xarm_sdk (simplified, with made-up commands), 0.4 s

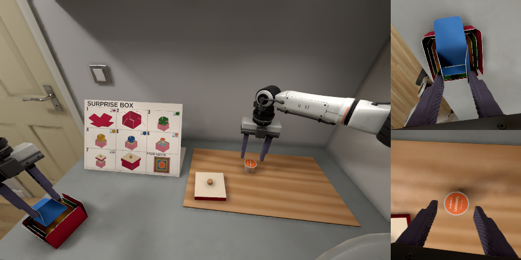R 456 -489 92, 0 1 -100, -68 -74 0, 65. L 579 195 128, -19 -15 -97, 61 -79 0, 45. Base. Camera 147 -44 550, 72 -41 -56, -50 -87 0
right.set_servo_cartesian([455.9, -488.6, 92.1, -179.8, 0.2, -42.5])
right.set_gripper_position(430)
left.set_servo_cartesian([578.8, 195.1, 128.4, 179.7, 14.0, 37.8])
left.set_gripper_position(296)
base.move(0.0, 0.0, 0.0)

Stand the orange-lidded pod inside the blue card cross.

right.set_servo_cartesian([455.3, -490.0, 59.5, -179.8, -0.2, -42.0])
left.set_servo_cartesian([578.2, 194.6, 76.1, 179.7, 14.1, 37.8])
left.set_gripper_position(287)
base.move(0.1, 0.0, 0.0)
